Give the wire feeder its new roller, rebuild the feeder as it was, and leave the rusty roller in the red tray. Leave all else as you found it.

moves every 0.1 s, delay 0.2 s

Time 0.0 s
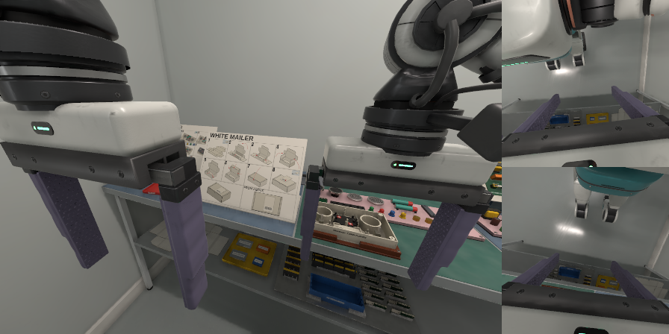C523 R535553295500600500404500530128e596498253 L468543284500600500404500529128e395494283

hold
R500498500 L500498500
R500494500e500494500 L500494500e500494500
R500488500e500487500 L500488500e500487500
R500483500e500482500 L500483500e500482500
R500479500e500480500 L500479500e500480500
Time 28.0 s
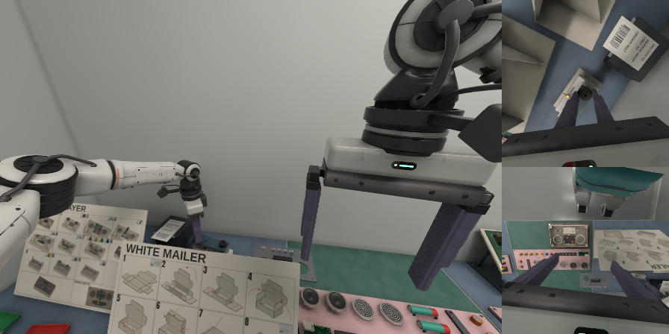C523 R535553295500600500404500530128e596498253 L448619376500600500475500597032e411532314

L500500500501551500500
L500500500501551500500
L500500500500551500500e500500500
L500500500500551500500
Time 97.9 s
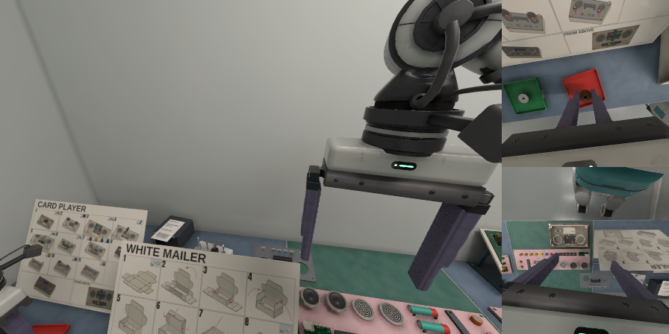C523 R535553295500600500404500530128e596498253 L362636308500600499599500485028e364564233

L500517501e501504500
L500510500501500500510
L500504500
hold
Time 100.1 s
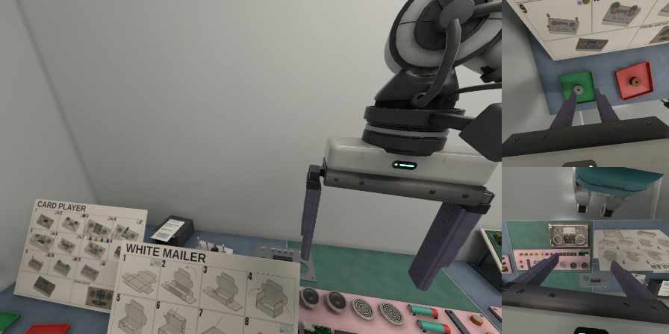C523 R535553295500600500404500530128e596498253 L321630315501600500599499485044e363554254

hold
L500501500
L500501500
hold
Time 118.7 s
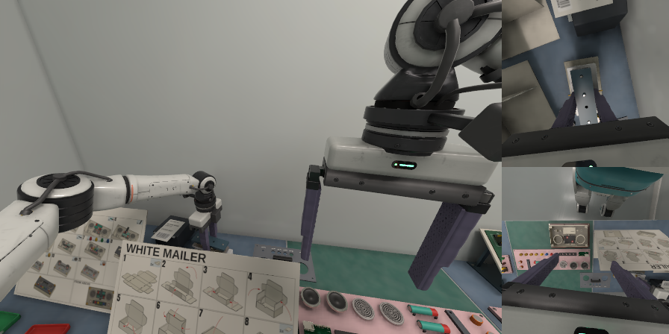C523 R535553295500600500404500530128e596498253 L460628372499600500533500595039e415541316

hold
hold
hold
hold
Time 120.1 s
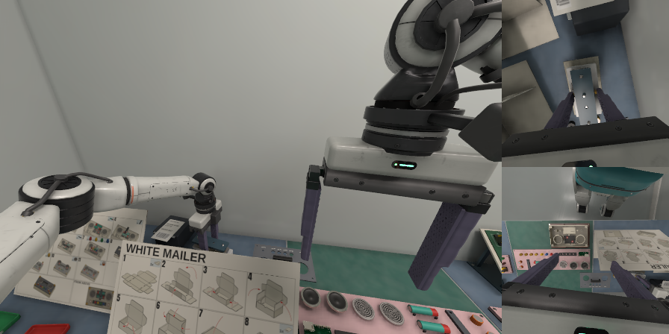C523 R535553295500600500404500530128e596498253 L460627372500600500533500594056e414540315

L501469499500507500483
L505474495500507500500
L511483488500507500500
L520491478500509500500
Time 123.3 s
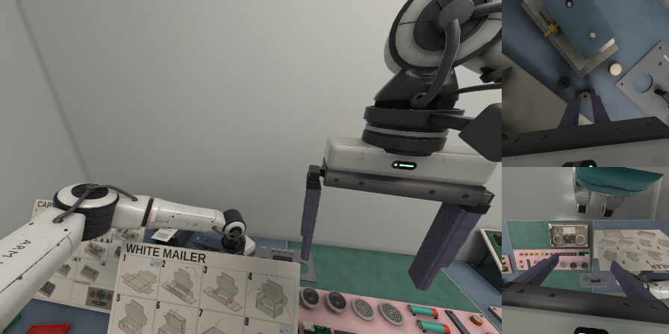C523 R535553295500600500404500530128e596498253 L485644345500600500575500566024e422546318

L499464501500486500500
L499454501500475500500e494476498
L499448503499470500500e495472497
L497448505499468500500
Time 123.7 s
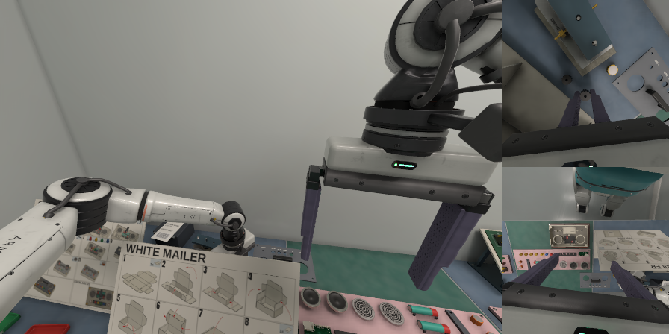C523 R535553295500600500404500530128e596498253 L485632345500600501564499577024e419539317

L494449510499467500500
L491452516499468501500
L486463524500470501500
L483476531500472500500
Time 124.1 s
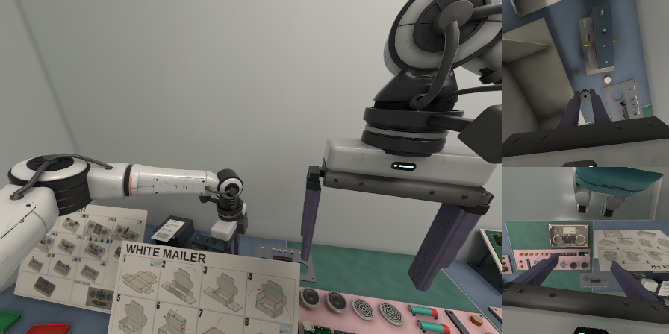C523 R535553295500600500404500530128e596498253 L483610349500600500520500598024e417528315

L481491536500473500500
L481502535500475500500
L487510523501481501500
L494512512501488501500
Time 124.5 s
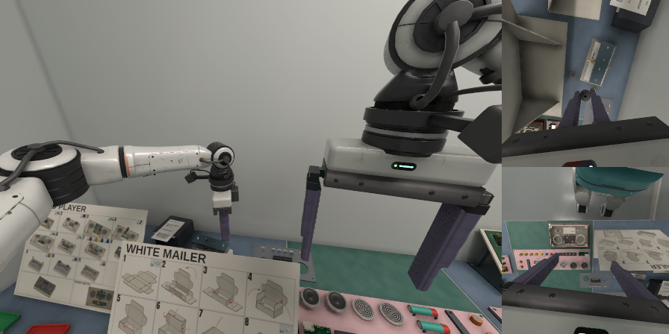C523 R535553295500600500404500530128e596498253 L476601363500600499477501597024e418528315

L498509504501494500500
hold
L500501500
hold
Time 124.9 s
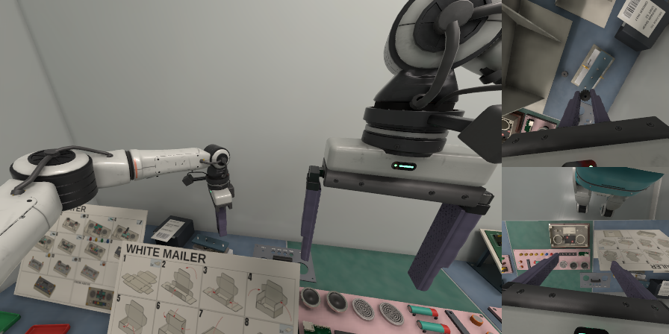C523 R535553295500600500404500530128e596498253 L473605367500600500461500592024e419529315

hold
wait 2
L500507500
L500515500
L500521500
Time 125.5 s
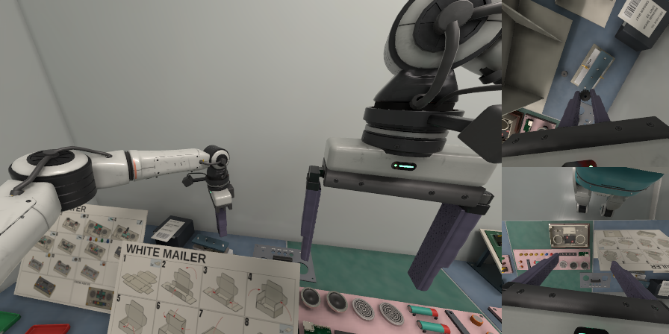C523 R535553295500600500404500530128e596498253 L473606368500600500462500592024e419530316

L500523500
L500521500
L500516500
L500512500
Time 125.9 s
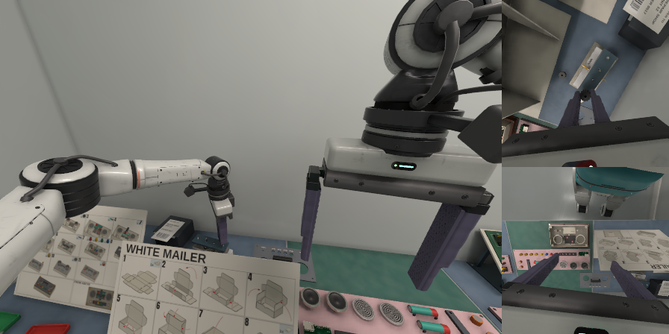C523 R535553295500600500404500530128e596498253 L473616367500600500462500592024e419534316

L500508500
L500504500
hold
hold
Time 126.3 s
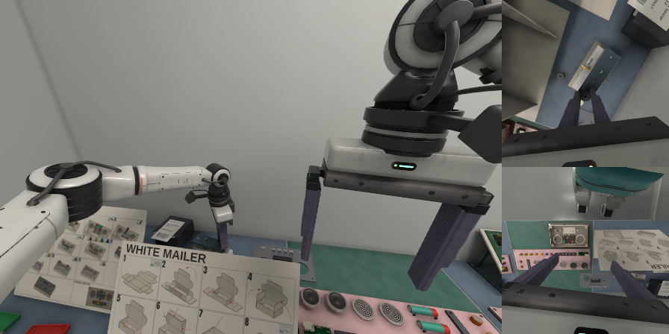C523 R535553295500600500404500530128e596498253 L473619368500600500462500592024e420536317

L500502500500522500500e501498500
L500502500500545500500
L500502500500553500500
L500502500500554500500
L500502500500554500500
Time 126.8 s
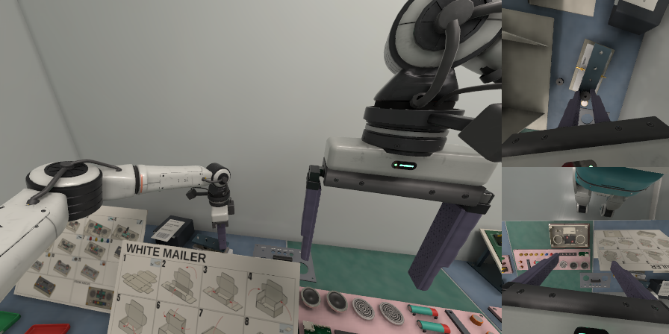C523 R535553295500600500404500530128e596498253 L473619368500600500504500600024e420536317

L500502500500554500500
L500502500500554500500
L500502500500554500500
L500502500500554500500
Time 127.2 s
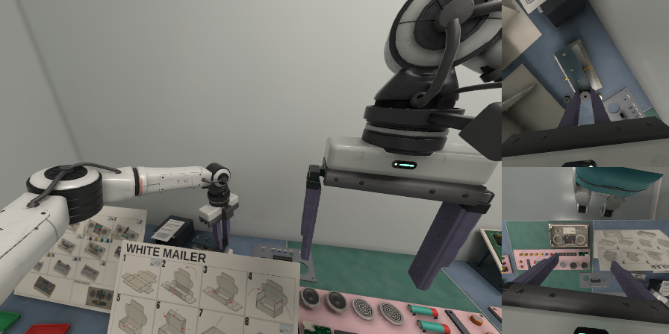C523 R535553295500600500404500530128e596498253 L473619368500600500575500566024e419537317

L500502500500554500500
L500502500500554500500e500500500
L500502500500554500500
L500502500500554500500
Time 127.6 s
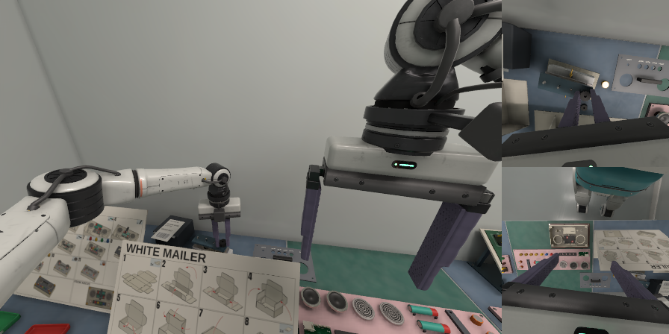C523 R535553295500600500404500530128e596498253 L473619367500600500600500490024e419538317

L500502500500554500500
L500502500500554500500
L500502500500554500500
L500502500500554500500
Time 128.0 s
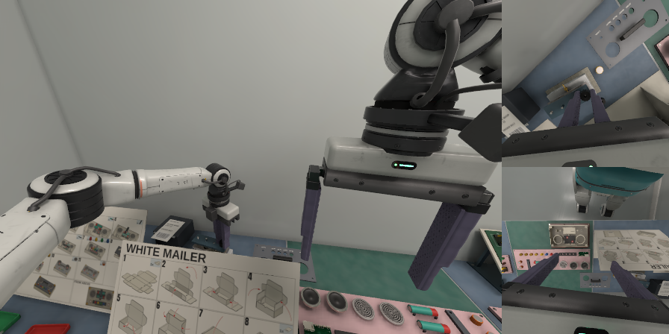C523 R535553295500600500404500530128e596498253 L473619367500600500561500421024e419539317

L500502500500553500500
L500502500500553500500e500501500
L500502500500554500500
L500502500500554500500
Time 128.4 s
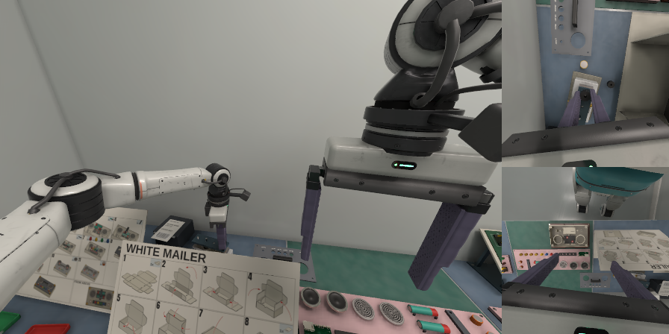C523 R535553295500600500404500530128e596498253 L473619367500600500485500401024e419540317

L500502500500554500500
L500502500500554500500
L500502500500554500500e500500500
L500502500500554500500
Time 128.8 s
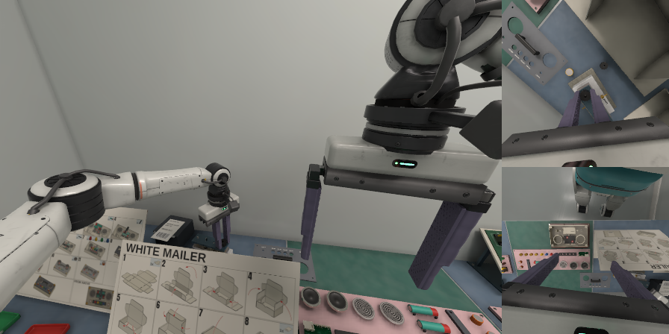C523 R535553295500600500404500530128e596498253 L473619367500600500418500443024e418541317

L500502500500554500500
L500502500500554500500
L500502500500550500510
L500502500500531500508
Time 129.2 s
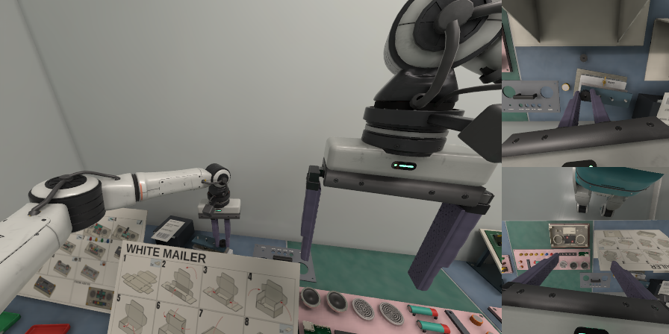C523 R535553295500600500404500529128e596498253 L473619367500600500402500521024e418542317

L500502500500507500500
L500502500500480500500
L500501500500458500500e501496500
L500499500500449500500
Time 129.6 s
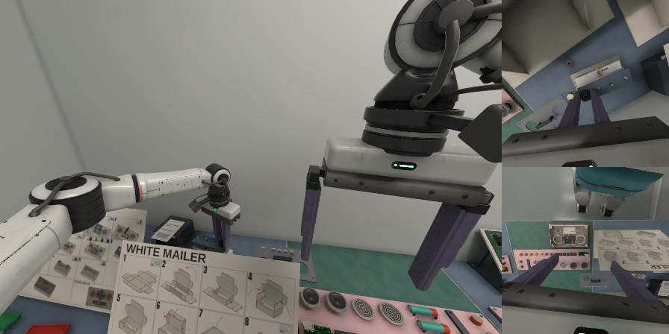C523 R535553295500600500404500530128e596498253 L473619367500600500413500550034e418542317

L500498500500448500500
L500499500500448500500
L500500500500448500500
L500500500500448500500
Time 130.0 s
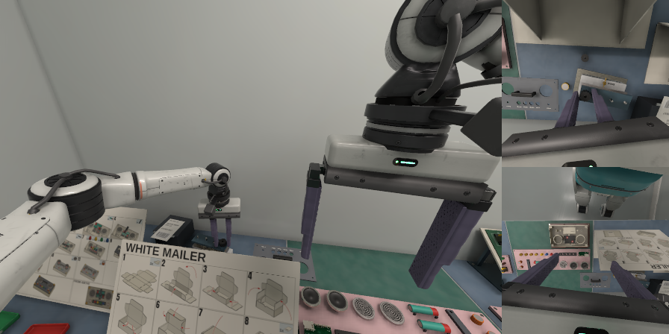C523 R535552295500600500404500530128e596497253 L473619367500600500403500476032e419540317

L500500500500448500500
L500500500500448500500
L500500500500448500500e499496499
L500500500500448500500
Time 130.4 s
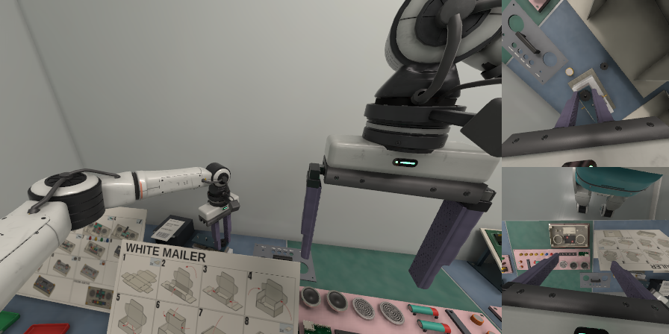C523 R535552295500600500404500530128e596497253 L473619367500600500449500414032e419540317

L500500500500448500500
L500500500500448500500
L500500500500448500500
L500500500501448500500
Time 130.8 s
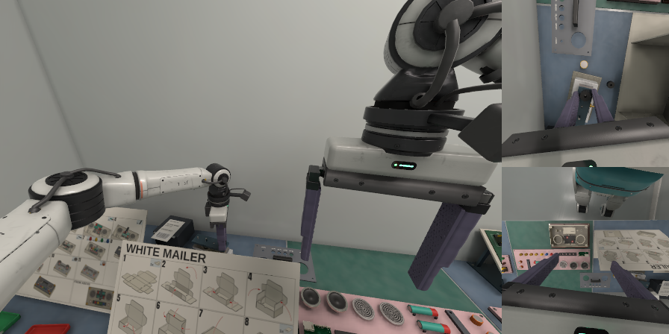C523 R535553295500600500404500529128e596498253 L473619367500600500526500403032e419540317

L500500500501448500500e500495500
L500500500500448500500
L501500500500448500500
L500500500500448500500
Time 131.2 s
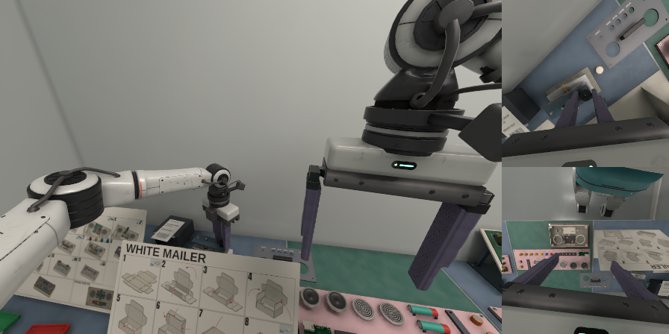C523 R535553295500600500404500530128e596498253 L473619367500600500587500451032e419538317

L500500500500448500500
L499500500500448500500
L500500500500448500500
L500500500500448500500e502494500
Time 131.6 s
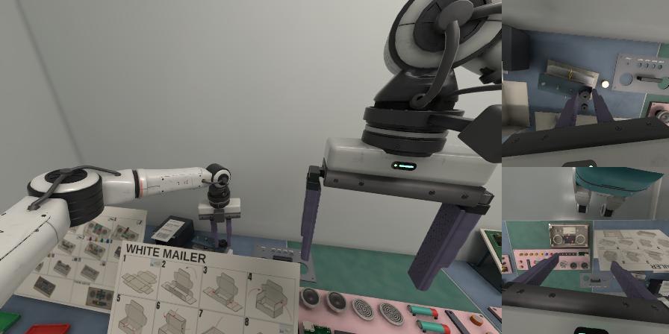C523 R535553295500600500404500530128e596498253 L473619367500600500596500528032e419538317

L500500500500448500500
L500499500500448500500
L500500499500451500468
L500500500500469500500
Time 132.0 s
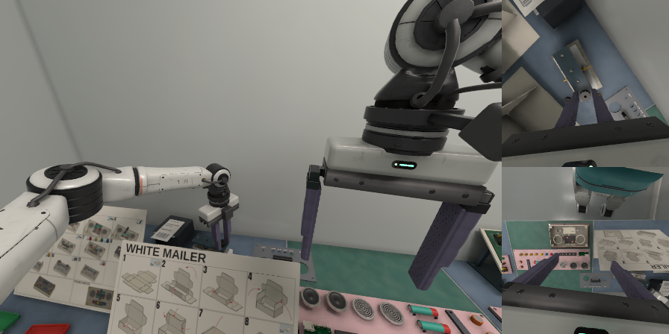C523 R535553295500600500404500530128e596498253 L473619367500600500547500588032e419536317

hold
L500500500
hold
hold
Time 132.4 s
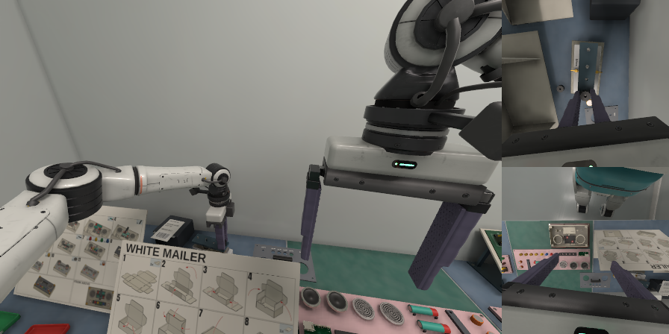C523 R535553295500600500404500530128e596498253 L473619367500600500512500599024e420536317

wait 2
L500500500500522500500
L500500500500544500500
L500500500500551500500
L500500500500552500500
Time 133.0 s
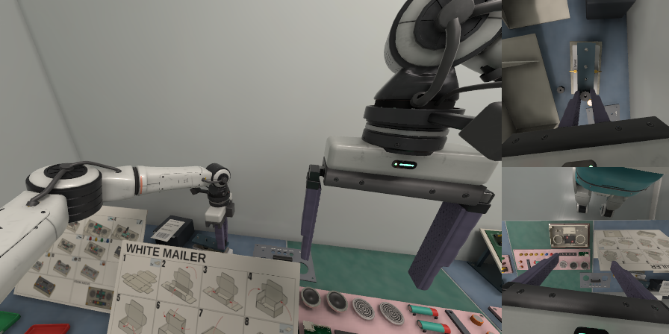C523 R535553295500600500404500530128e596498253 L473619367500600500534500594024e419536317

L500500500500552500500
L500500500500552500500
L500500500500553500500e500500500
L500500500500553500500
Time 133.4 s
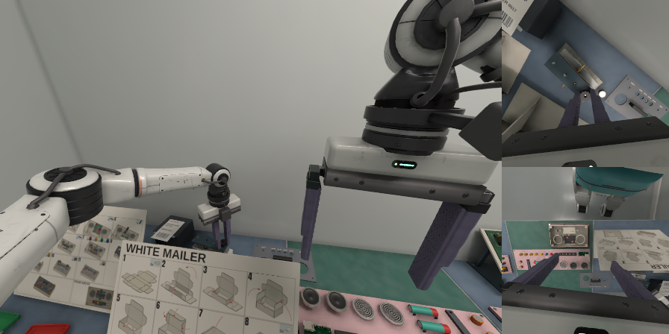C523 R535553295500600500404500530128e596498253 L473619367500600500591500542024e419538317

L500500500500552500500
L500500500500552500500
L500500500500552500500
L500500500500552500500
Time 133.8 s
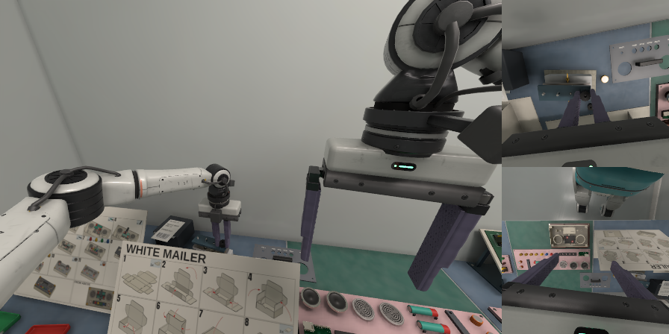C523 R535553295500600500404500530128e596498253 L473619367500600500593500464024e419539317

L500500500500552500500
L500500500500552500500
L500500500500552500500e499499499
L500500500500553500500
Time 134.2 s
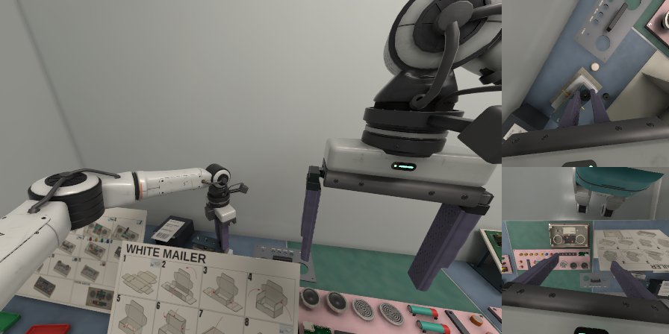C523 R535553295500600500404500530128e596498253 L473619367500600500539500408024e419540317

L500500500500553500500
L500500500500552500500
L500500500500552500500
L500500500500552500500
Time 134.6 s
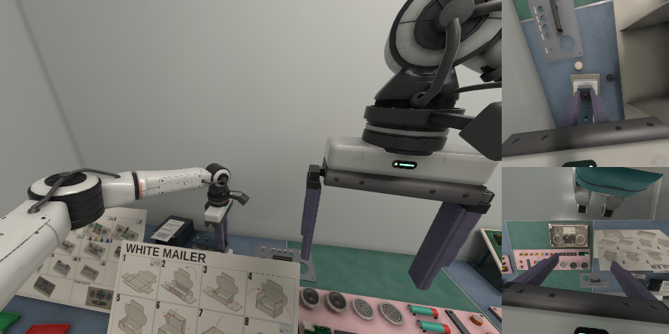C523 R535553295500600500404500530128e596498253 L473619367500600500461500408024e419540317

L500500500500552500500
L500500500500552500500e499498499
L500500500500552500500
L500500500500553500500
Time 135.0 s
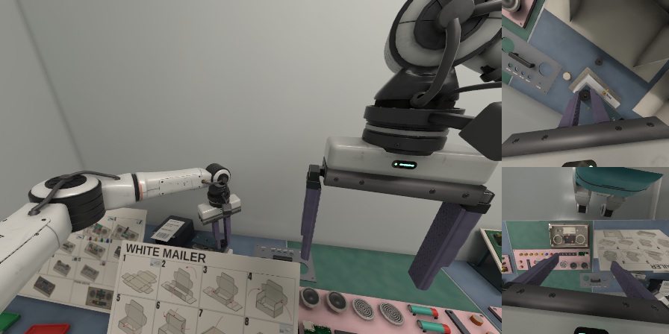C523 R535553295500600500404500530128e596498253 L473619367500600500407500463024e418541317

L500500500500553500500
L500500500500548500510
L500500500500530500508
L500500500500507500500
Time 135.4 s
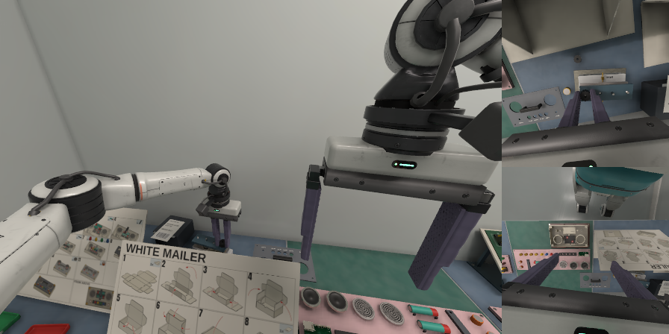C523 R535553295500600500404500530128e596498253 L473619367500600500409500541024e418542317

L500500500500479500500
L500500500500458500500
L500500500500450500500e501495500
L500500500500448500500
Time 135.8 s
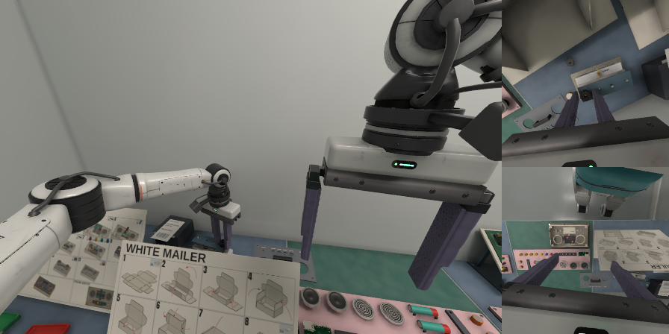C523 R535553295500600500404500530128e596498253 L473619367500600500406500535032e418542317

L500500500500448500500
L500500500500448500500
L500500500500448500500
L500500500500448500500
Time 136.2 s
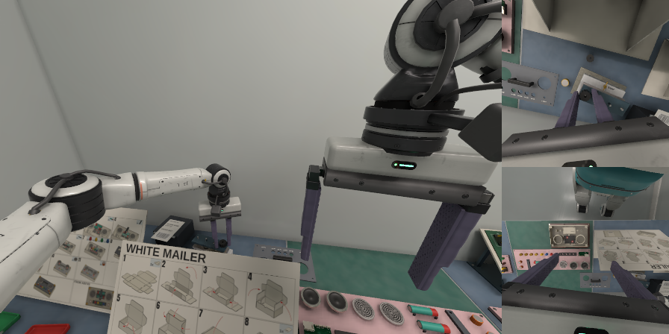C523 R535553295500600500404500530128e596498253 L473619367500600500409500458032e419541317

L500500500500448499500
L500500500500448499500
L500500500500448500500
L500500500500448500500e502496501
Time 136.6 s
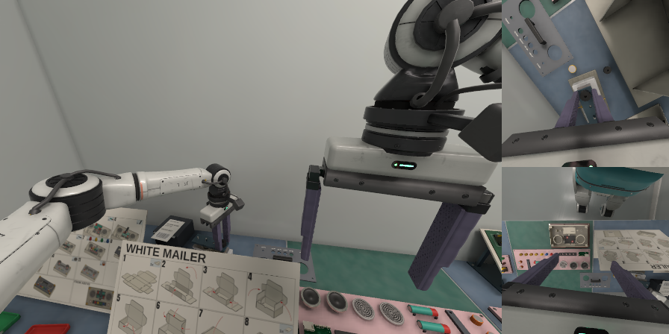C523 R535553295500600500404500530128e596498253 L473619367500600500466500406032e418541317

L500500500500448500500
L500500500500448500500
L500500500500448500500
L500500500500448500500
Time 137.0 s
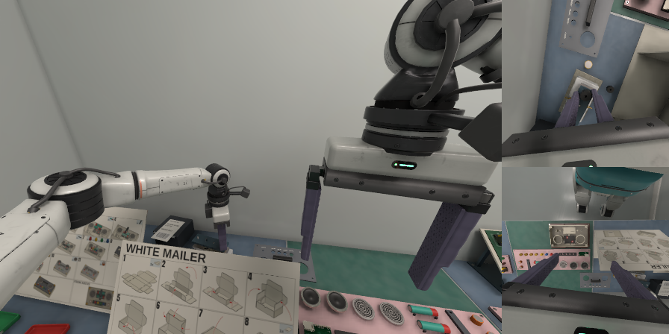C523 R535553295500600500404500530128e596498253 L473619367500600500544500410032e419539317

L500500500500448500500
L500500500500448500500e501495500
L500500500500449500500
L500499500500449500500
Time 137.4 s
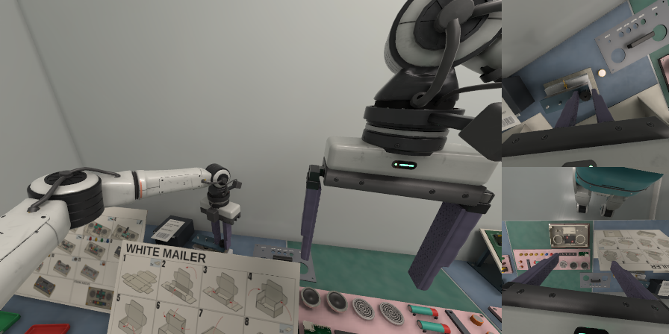C523 R535553295500600500404500530128e596498253 L473619367500600500595500468032e419538317

L500500500500448500500
L500500500500448500500
L500500500500448500500
L500500500500448500500
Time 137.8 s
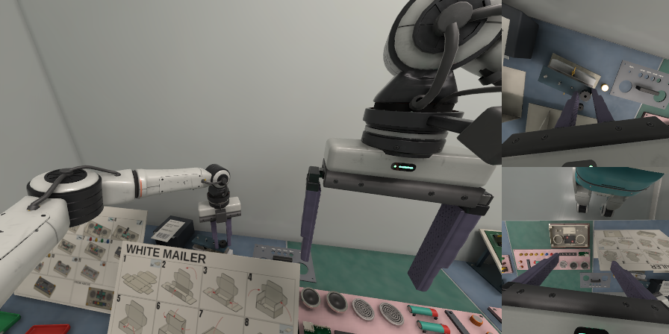C523 R535554295500600500404500530128e596498253 L473620367500600500589500545032e419538317

L500500500500448500500e503496501
L500500500500452500468
L500500500500470500500
hold
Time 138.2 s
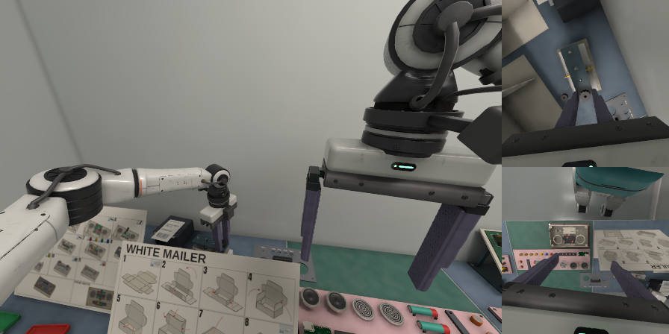C523 R535553295500600500404500530128e596498253 L473619368500600500531500595032e419536317

hold
L500500500500500500500
hold
hold
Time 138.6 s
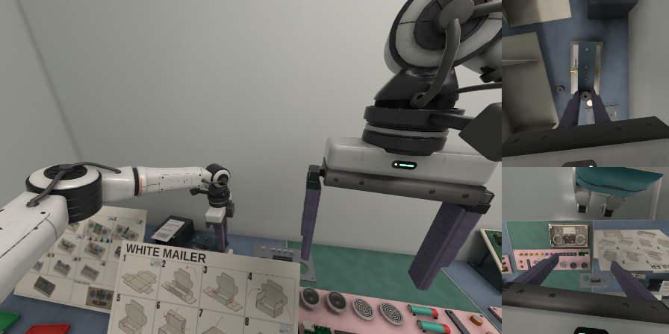C523 R535553295500600500404500530128e596498253 L473619367500600500514500599025e419536317

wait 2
L500500500500522500500
L500500500500544500500
L500500500500551500500
L500500500500552500500
